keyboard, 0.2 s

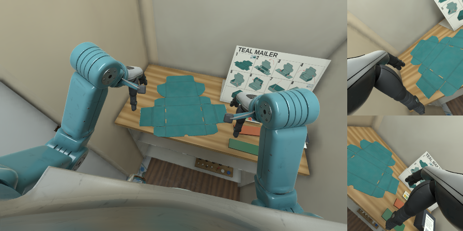R 202 408 259, 0 100 0, 17 0 99, 96, tips 15 -12 123, 21 106 124, 4 106 125. L -120 384 343, 0 100 0, -17 0 -99, 96, tips 15 12 123, 21 -106 124, 4 -106 125. Base. Head 10 57. Camera 1523, 0 83 55, 100 0 0

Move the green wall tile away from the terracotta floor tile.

B -2 31 5.7
